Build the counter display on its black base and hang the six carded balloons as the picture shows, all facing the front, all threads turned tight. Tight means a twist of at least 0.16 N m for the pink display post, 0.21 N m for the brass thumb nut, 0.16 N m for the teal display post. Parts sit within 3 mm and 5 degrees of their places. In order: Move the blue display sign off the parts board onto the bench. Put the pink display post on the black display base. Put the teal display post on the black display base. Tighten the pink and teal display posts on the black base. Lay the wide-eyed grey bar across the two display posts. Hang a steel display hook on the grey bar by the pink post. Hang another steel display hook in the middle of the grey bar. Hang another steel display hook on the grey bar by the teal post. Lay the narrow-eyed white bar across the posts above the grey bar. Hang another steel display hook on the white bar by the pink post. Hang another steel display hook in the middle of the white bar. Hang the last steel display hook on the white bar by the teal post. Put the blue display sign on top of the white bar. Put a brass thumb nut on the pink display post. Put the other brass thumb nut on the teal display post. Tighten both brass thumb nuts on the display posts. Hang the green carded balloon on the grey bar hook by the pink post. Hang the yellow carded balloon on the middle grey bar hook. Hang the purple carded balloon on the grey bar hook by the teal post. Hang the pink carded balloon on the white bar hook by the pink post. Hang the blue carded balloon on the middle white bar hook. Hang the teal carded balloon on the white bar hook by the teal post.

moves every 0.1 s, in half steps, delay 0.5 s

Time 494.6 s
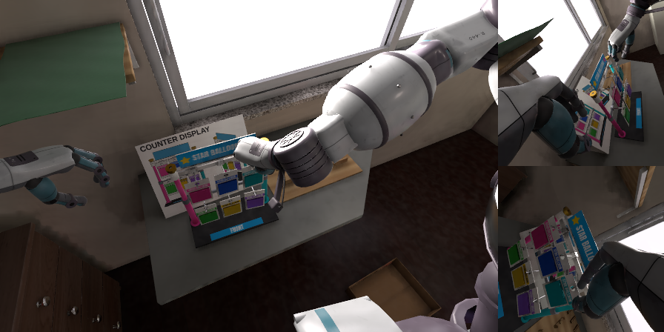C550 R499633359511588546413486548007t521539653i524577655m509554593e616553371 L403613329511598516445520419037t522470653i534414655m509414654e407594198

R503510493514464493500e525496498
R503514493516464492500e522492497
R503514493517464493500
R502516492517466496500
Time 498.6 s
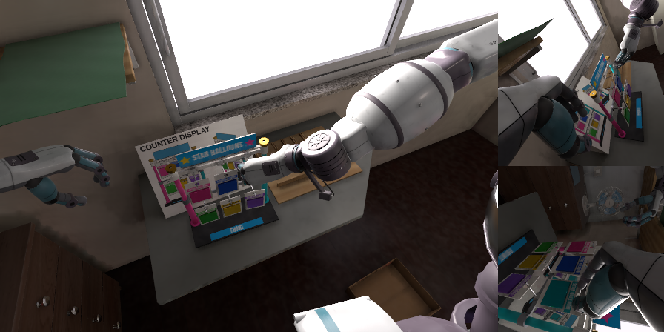C550 R495640364477567571405500469007t521539653i524577655m509554593e631555372 L403613329511598516445520419037t522470653i534414655m509414654e407594198

hold
R507500478
R514498457e496494498
R507498447e481490496
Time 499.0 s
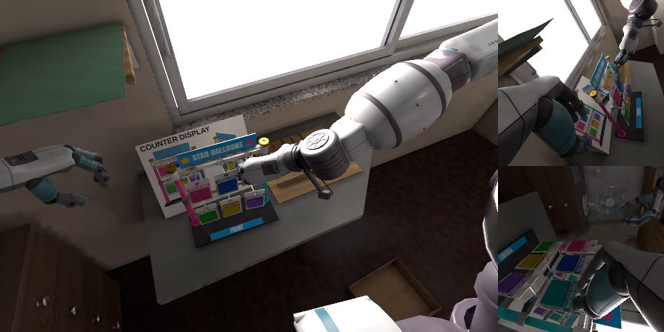C550 R495641364477567571405500469007t521539653i524577655m509554593e631556372 L403613329511598516445520419037t522470653i534414655m509414654e407594198

R487498448e460492498
R445498455502500499500e422496499
R412496463e392496493
R407498481e400496491
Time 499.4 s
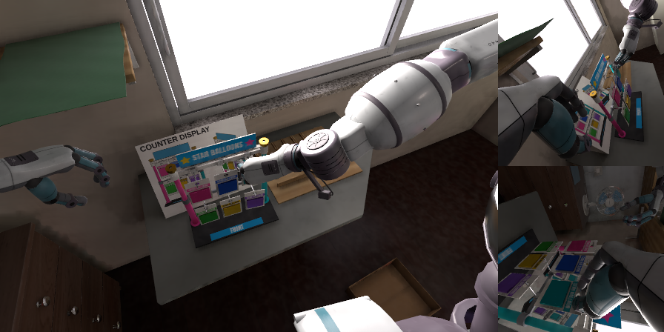C550 R496641361477567571405500469007t521539653i524577655m509554593e631555372 L403613330511598516445520419037t522470653i534414655m509414654e407594198

R425500495
R460498508
R488498511
hold
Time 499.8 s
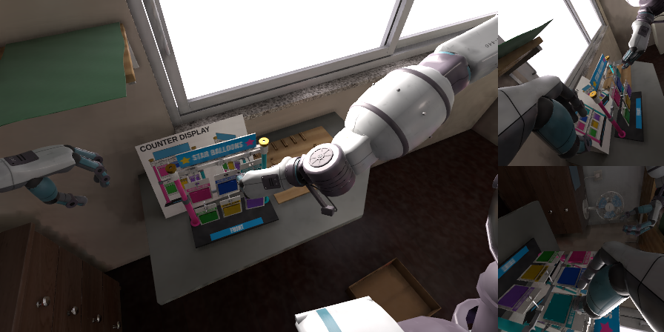C550 R490640352477566571405500469007t521539653i524577655m509554593e617554372 L404613329511598516444520419037t522470653i534414655m509414654e407594198

hold
hold
hold
hold
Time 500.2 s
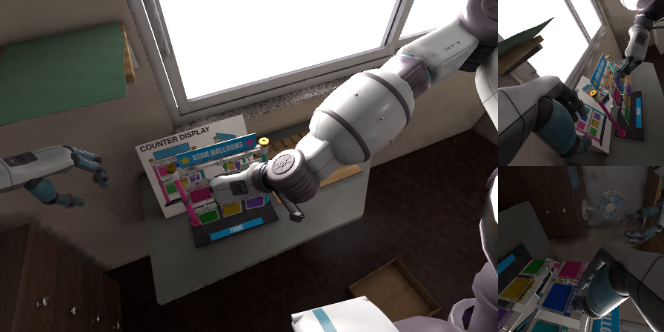C550 R477640351478566571405501469007t521539653i524577655m509554593e607554371 L403613329511598516445520419037t522470653i534414655m509414654e407594198

R502502503500494500500
R504502507500488500500
R503502512500482500500
R503502515500480500500
